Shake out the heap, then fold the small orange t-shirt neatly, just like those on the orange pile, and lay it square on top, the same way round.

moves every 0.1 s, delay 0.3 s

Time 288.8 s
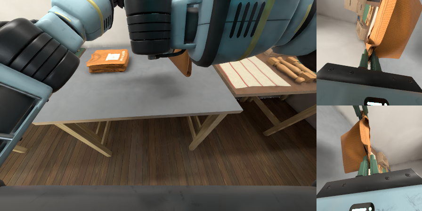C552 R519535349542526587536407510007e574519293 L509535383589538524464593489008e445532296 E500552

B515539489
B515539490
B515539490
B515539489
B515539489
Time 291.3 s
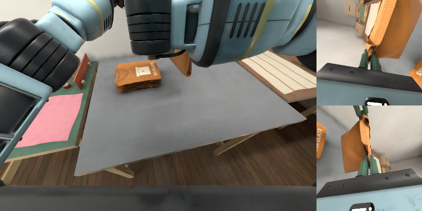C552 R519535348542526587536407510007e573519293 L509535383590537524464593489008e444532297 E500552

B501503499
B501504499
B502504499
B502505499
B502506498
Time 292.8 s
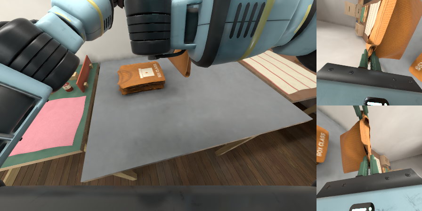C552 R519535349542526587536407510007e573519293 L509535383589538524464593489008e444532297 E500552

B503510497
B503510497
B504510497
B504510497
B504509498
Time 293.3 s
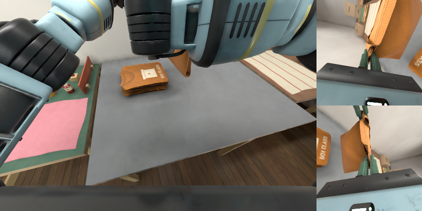C552 R519535349542526587536407510007e573519293 L509535383589538524464593489008e444532296 E500552

B503509498
B503509498
B503508498
B503508498
B503507498
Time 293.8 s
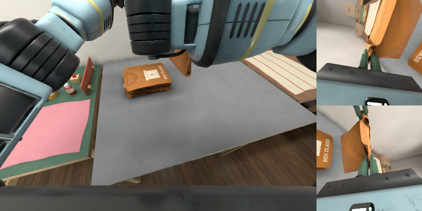C552 R519535348542526587536407510007e573519293 L509535383589538524464593489008e444532297 E500552

B503506498
B502506498
B502505498
B502504499
B501503500
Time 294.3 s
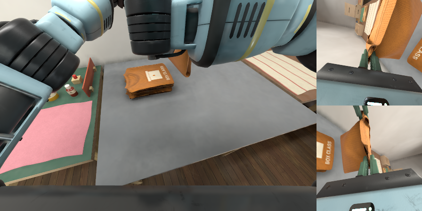C552 R519535348542526587536407510007e573519293 L509535383590538524464593489008e444532297 E500552

B501503499
hold
hold
hold
hold
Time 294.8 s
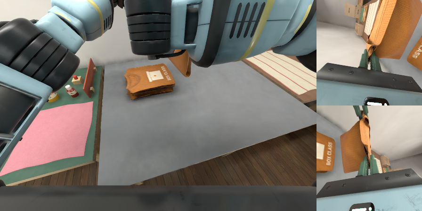C552 R519535349542526587536407510007e573519293 L509535383590538524464593489008e444532297 E500552

hold
hold
hold
hold
hold
hold
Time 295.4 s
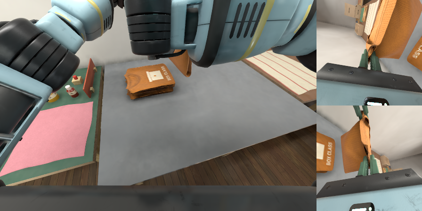C552 R519535348542526587536407510007e573519293 L509535383590538524464593489008e444532297 E500552

hold
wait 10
R498501500500500502500 L498501500
R497501501499501504500e498496499 L496501500
R495502501498501506500 L493502501501500499500
R493502501498501507500e496496499 L492503501501500498500
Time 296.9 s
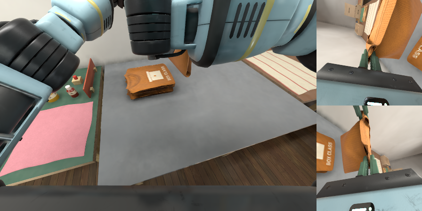C552 R519535349542526587536407510007e573519293 L509535383590538524464593489008e444532297 E500552

R493503502497501508500e496496499 L491504501
R493503502497501508500e496496499 L492502501501500498500
R493502501498501509500e497496499 L492502501
R492503501498501509500e498497499 L492504501501499499500
R492503501497501508500e497497499 L491502501501499498500
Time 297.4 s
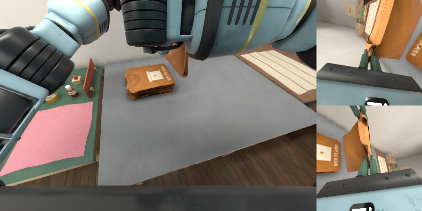C552 R516536349540534585547413513007e571518293 L505536384590536525466593490008e438535298 E500552

R492503501497501508500e497497499 L491503501
R493502501497501509500e498497499 L491503501501500499500
R493502501497500508500e499497499 L492503500501500499500
R494502501498500507500 L493502501501500498500
R495501501499501505500 L495501501
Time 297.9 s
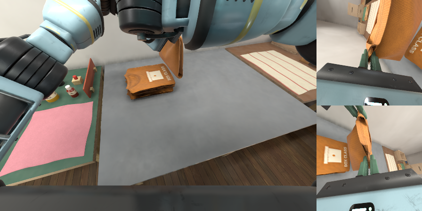C552 R512538350535544582560422516007e569516292 L501538384591533526468594491008e432539298 E500552

R498501501499501503500
hold
hold
hold
hold
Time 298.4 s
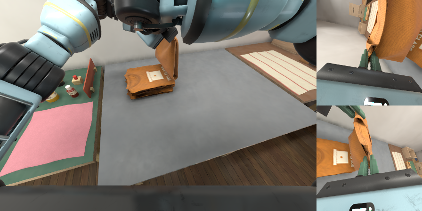C552 R510539351531551580568429518007e568516292 L498539385591531526470595492008e429541298 E500552

hold
hold
hold
hold
hold
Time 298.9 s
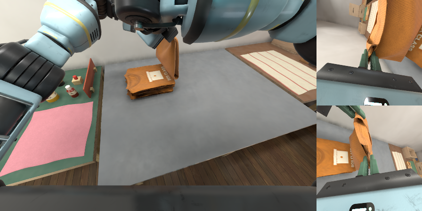C552 R510539351531551580568429519007e568516292 L498539385591531526470595492008e429541298 E500552

hold
hold
hold
hold
R501501500500500501500 L501501500
R502502500499500503500 L503502500500499499500
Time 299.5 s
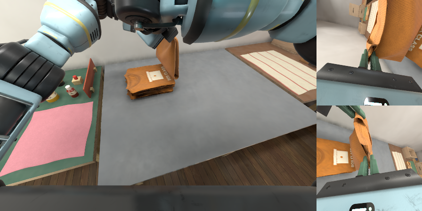C552 R510539351531551580568429519007e568516292 L498539385591531526470595492008e429541298 E500552

R503502500498500504500 L506503501501499498500
R503503499498500505500 L506504501501499498500
R503503500498500506500 L507504501501499498500
R504503500498500506500 L507505501501499498500
R504503500498500506500 L508505501501499497500
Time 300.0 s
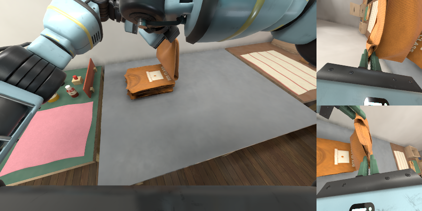C552 R510539351529554579571433520007e570516292 L499540385592529528472596492008e429542298 E500552

R504503500498501506500 L508505500
R503504499498501506500 L508505500501500498500
R503503499498500506500 L507505501501499498500
R503502500499500505500 L506504501501499498500
R502502500499500503500 L504502500
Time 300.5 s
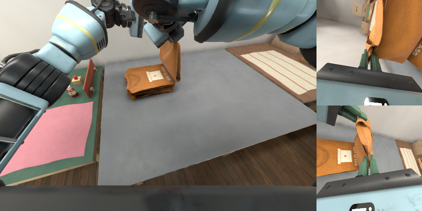C552 R512541351523559577578441522007e574519293 L503542385592525529475597493008e429546298 E500552

L502501500500500499500
R500500500500500501500
hold
hold
hold
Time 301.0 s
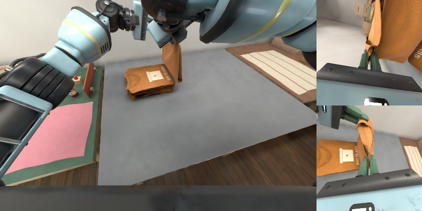C552 R513542350519562576581447523007e577521293 L506544385593523530478597494008e430548298 E500552

hold
hold
hold
hold
hold
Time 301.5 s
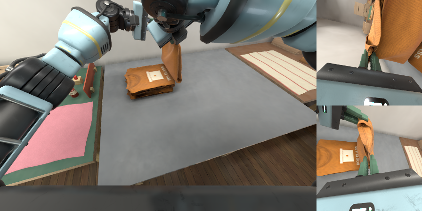C552 R513542350519562576582447523007e577521293 L506544385593523530478597494008e430548298 E500552

R498503499 L500503500
R496506499500500499500 L499507500
R494509499 L497512500
R492510499500501499500 L495513499500501501500
R490512498500501499500 L493513498500501502500
R489512498500500499500 L491512498499501503500
R489512498 L488512498499501504500
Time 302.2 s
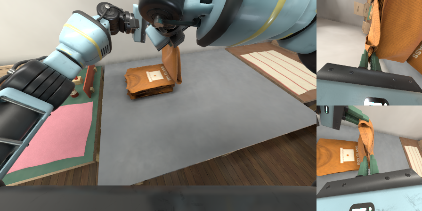C552 R512545350520562576581446523007e576522293 L505547385593523530478597494008e429550298 E500552

R489512498501500499500 L486511498499502504500
R489512498 L485511498498502504500
R488512498500500499500 L485510498498501504500
R489512498 L485510497499501503500
R489511497 L486510497499502503500
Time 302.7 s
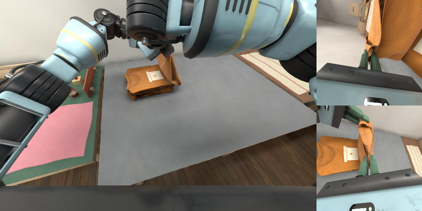C552 R506551349522561577580444522007e570524295 L500554384592529527472596493008e426552297 E500552

R489512497 L486510498499501503500
R489512498500500500500 L488511498499501504500
R489512498 L487512498499501504500
R489511498 L487511498499501503500
R489512497500500499500 L486511497499501503500
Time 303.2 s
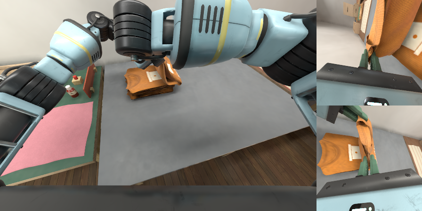C552 R500558348522560577579443522007e564527296 L492559383590535524466594491008e421553297 E500552

R489512498 L487511497499501503500
R489511498 L487510497499501503500
R490511498 L487510498499501503500
R491509498501500500500 L490508498499501503500
R494506498 L493506498
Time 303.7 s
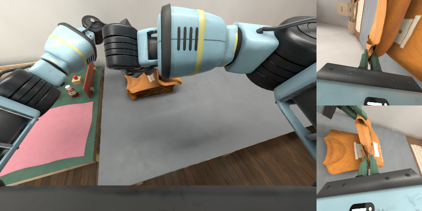C552 R494564347523560577578442522007e558530297 L484565382588541522460591490008e417554296 E500552

R497503499 L496502499
R499501500
hold
hold
L500500500
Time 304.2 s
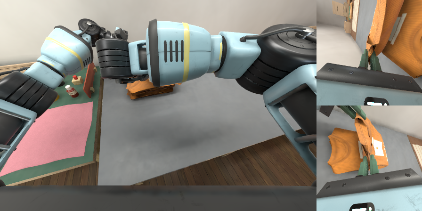C552 R490568346524559577578441521007e554533297 L480569381587545520457589489008e415555295 E500552

R499501500 L499501500499500501500
R496502499 L496502500
R493504498 L493503499500500502500
R490505498 L489506498499500502500
R489507498 L489507497499501502500
R490508498 L489508498499501503500
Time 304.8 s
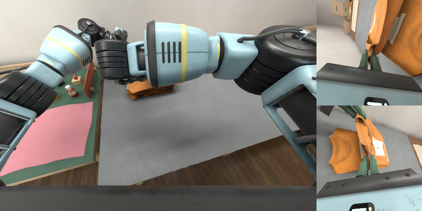C552 R489569346523559577578441521007e553533297 L478570381587546520456589488008e415555295 E500552

R490508498 L489508498499500503500
R490508498 L489508498499500503500
R490509498 L489509498499501503500
R491509498 L491508498498501503500
R492509498 L491508498
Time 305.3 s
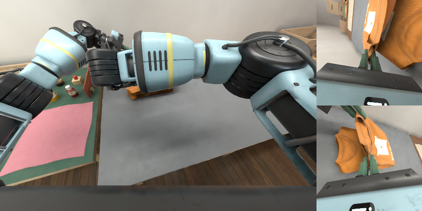C552 R483573345524559577578441521007e547535296 L472574379584550519451586487008e412555294 E500552

R492509498 L491509498499500502500
R492510498 L491510499499500502500
R493511498 L492511499499501502500
R494512498 L493512498499501502500
R494511499 L493511498
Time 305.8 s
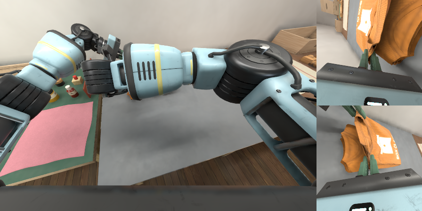C552 R479578344524559577578441521007e543538295 L467578378582554517448584485008e410556293 E500552

R494510499 L494510499500500502500
R496508498 L496508499
R498506499 L498505499
hold
L499501500
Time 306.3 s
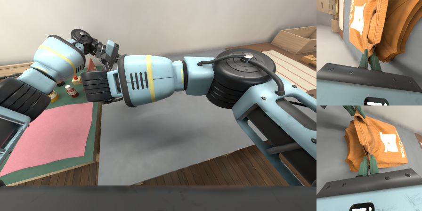C552 R475584343524559577578441521007e539542295 L464584377581557515445582485008e409557293 E500552

hold
hold
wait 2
R500500500 L500498501
R501498500499500500521 L500496501499500500520
R501497500 L500494500
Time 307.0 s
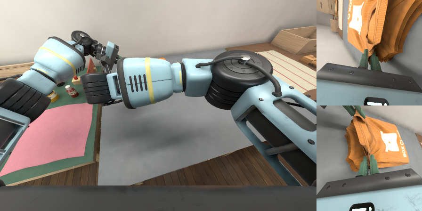C552 R475584343524559577578441521007e538542294 L463585377581557515445582485008e408558293 E500552

R502496501 L500494500
R501497501
R500498500 L500499500
R499499497 L497500499
R498499494 L494500498
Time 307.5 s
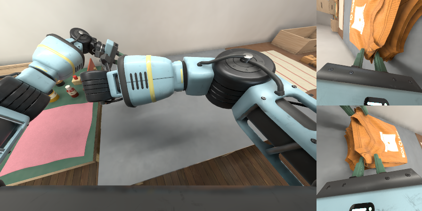C552 R476583343524559577578441521028e539542295 L463583377581557515445582484028e409557293 E500552

R497500491 L491500498
R497500489 L489499498
R497499488e498495499 L488499498
R497499488e496490498 L488500498
R497500489e498498499 L488500498
